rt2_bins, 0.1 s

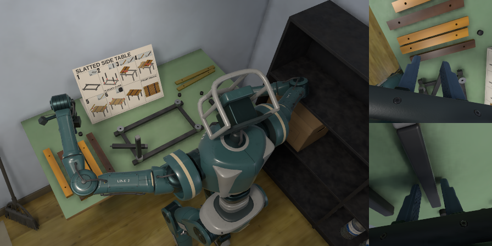R 420 -301 22, 42 1 -91, 0 100 1, 32. L 459 456 274, -1 0 -100, 87 -49 -1, 33. Base. Camera -361 558 1416, 45 -37 -81, -55 -83 7

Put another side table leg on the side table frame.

0 128 128 128 128 128 128 250 128 128 128 128 128 128 178 128 128 128
